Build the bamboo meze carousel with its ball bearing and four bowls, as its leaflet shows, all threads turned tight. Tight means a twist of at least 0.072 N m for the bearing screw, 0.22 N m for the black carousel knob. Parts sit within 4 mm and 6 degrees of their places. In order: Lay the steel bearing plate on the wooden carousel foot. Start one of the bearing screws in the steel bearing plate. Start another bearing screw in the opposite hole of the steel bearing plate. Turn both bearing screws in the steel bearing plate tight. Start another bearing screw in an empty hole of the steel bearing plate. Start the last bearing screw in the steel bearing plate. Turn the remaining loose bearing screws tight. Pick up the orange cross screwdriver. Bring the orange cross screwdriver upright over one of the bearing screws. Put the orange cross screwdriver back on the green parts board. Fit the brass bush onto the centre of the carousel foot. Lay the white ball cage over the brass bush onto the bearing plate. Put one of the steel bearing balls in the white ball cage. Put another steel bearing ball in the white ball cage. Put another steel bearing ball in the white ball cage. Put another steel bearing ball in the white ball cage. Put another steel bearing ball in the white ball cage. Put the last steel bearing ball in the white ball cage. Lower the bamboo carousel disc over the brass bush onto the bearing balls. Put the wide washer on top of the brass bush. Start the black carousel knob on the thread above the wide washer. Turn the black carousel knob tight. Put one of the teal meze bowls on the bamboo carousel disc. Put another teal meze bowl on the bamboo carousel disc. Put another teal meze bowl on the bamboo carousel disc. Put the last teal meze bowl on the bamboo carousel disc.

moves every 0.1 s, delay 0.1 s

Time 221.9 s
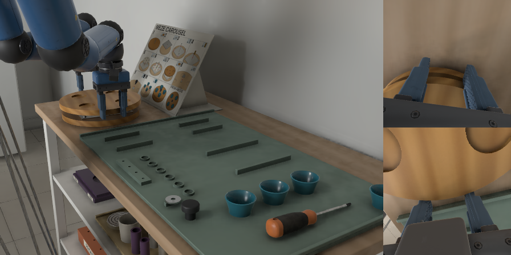C520 R441599547500600500589500545049e433536467 L410599608499600500590501544049e380545534

R502496496500500500500 L498495504500499500500
R501490498 L498490502
R501484499 L499484500
R500482499 L500481500
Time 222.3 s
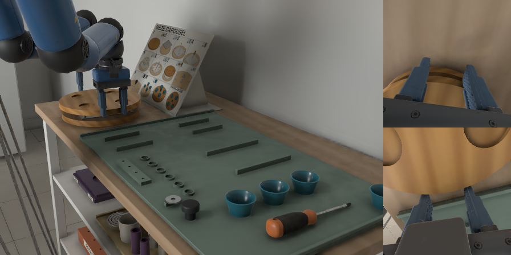C520 R441595546500600500589500545049e433536466 L410595609500600500589500545049e380545535

R500483499 L500483500
R500490500 L500490500
L500496500
hold
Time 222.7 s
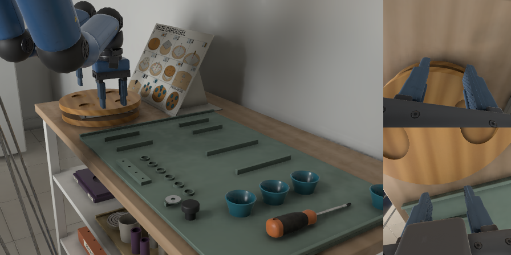C520 R441590546500600500589500545049e433536466 L410590609500600500589500545049e380545536

hold
B500500501
B498505510
B495515526
B492524543
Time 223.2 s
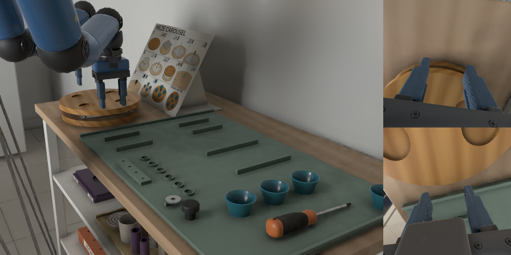C520 R439590548500600500588500547049e430536470 L406590610499600500588501547049e375545538

B489530554
B487533559
B488532557
B490526549
